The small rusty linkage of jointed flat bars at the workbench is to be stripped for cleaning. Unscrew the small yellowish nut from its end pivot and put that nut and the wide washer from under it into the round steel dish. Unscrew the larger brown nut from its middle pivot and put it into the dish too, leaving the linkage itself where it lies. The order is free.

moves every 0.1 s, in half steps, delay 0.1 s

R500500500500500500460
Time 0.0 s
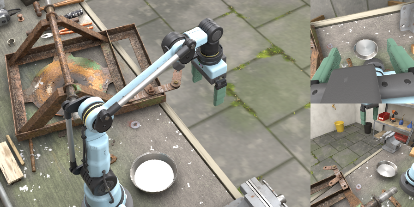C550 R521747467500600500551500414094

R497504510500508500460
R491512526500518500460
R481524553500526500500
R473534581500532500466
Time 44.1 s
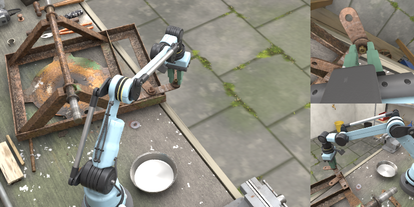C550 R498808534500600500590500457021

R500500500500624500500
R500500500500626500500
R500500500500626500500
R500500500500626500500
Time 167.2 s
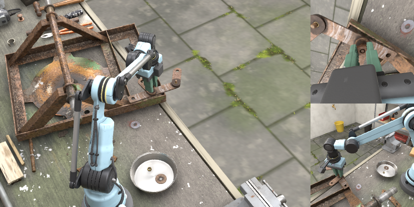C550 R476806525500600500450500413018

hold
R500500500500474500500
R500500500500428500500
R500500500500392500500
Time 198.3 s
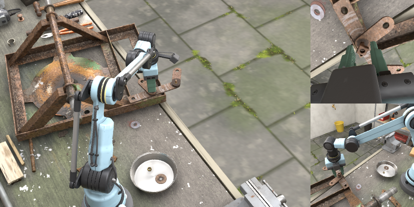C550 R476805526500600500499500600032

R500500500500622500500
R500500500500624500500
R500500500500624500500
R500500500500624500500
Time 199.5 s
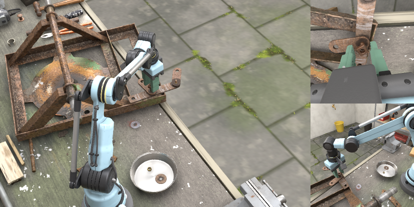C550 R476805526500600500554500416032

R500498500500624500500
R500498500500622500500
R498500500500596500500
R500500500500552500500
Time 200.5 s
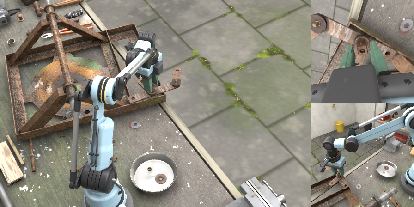C550 R476804526500600500450500413032

hold
hold
hold
R500502500500474500500
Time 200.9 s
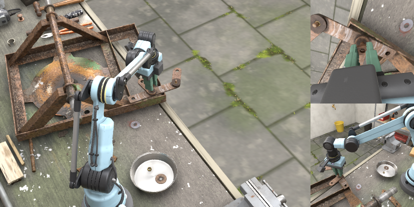C550 R476804526500600500450500413018

R500502500500428500500
R500502500500392500500
R500502500500378500500
R500502500500376500500
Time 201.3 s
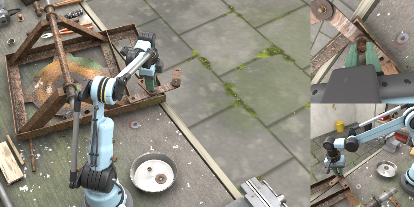C550 R476804526500600500490500401018

R500502500500376500500
R500502500500376500500
R500502500500376500500
R500502500500376500500
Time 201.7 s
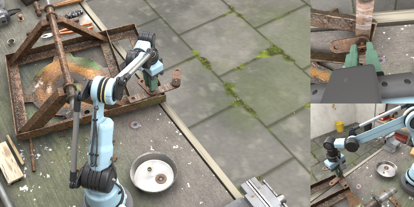C550 R476804526500600500568500427018

R500502500498378500500
R500502500498376500500
R500502500500376500500
R500502500500376500500
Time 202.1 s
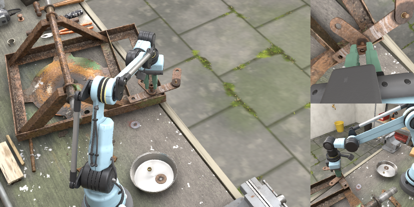C550 R476804526500600500600500503018

R500502500500376500500
R500502500500376500500
R500502500500376500500
R500502500500374500500
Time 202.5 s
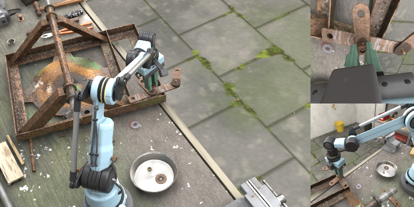C550 R476804526500600500563500578018

R500502500500376500500
R500502500500378500500
R500502500500376500500
R500502500500376500500
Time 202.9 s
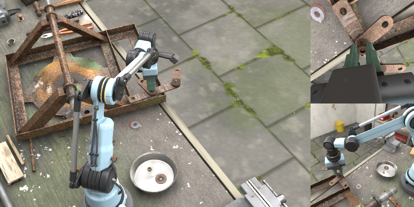C550 R476804526500600500482500598018

R500502500500376500500
R500502500500400500500
R500502500500446500500
hold
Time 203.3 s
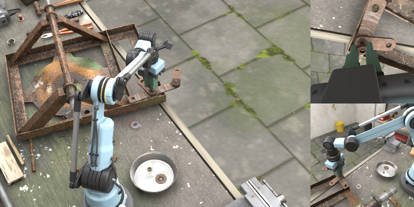C550 R476804526500600500417500555018

hold
hold
R500502500500500500514
hold
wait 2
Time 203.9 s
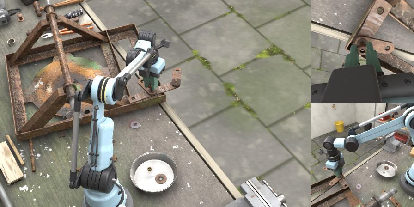C550 R476804526500600500413500549018

hold
hold
R500500500500524500500
R500500500500566500500
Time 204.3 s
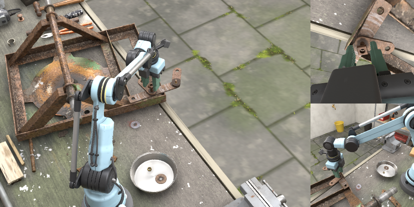C550 R476804526500600500413500550032

R500500500500598498500
R500500500500610498500
R500500500500612500500
R500500500500614500500
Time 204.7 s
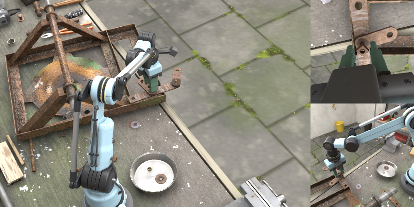C550 R476804526500600500462500593032

R500500500500614500500
R500500500500612500500
R500500500500612500500
R500500500500614500500
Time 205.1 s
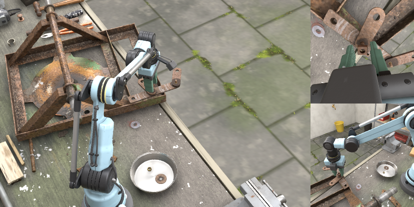C550 R476804526500600500539500592032

R500498500500614500500
R500498500500612500500
R500500500500612500500
R500500500500612500500
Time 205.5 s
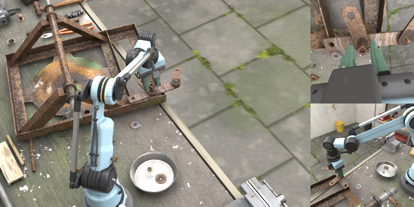C550 R476804526500600500593500537032

R500500500500612500500
R500500500500612500500
R500500500500590500500
R500500500500548500500
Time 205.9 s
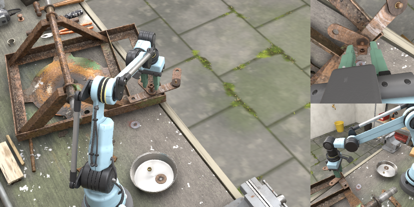C550 R476804526500600500593500462032

hold
R500500500500502500500
hold
hold
R500500500500500500468
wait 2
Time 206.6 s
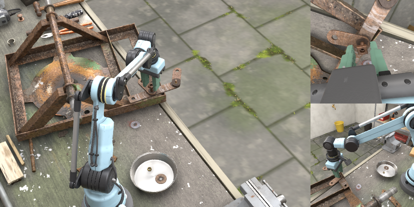C550 R476804526500600500587500450032

hold
hold
hold
R500500500500492500500
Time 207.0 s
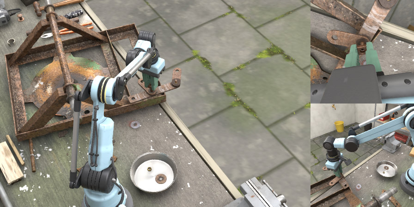C550 R476804526500600500587500450018

R500500500500456500500
R500502500500414500500
R500502500500390500500
R500502500500388500500
